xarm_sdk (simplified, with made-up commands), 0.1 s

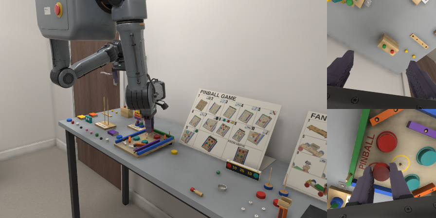R 349 -24 65, 6 0 -100, -87 -50 -5, 30. L 434 303 252, 22 7 -97, -44 90 -3, 94. Base. Camera -486 -938 536, 68 67 -28, 71 -71 3
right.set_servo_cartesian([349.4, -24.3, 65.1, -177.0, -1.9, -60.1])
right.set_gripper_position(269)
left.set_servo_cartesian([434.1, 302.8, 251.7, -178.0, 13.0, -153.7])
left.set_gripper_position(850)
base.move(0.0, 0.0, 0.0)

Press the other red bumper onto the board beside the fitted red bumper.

right.set_servo_cartesian([354.3, -11.0, 60.3, -176.8, -1.7, -60.1])
right.set_gripper_position(4)
left.set_servo_cartesian([433.8, 302.0, 251.4, -177.9, 12.9, -153.7])
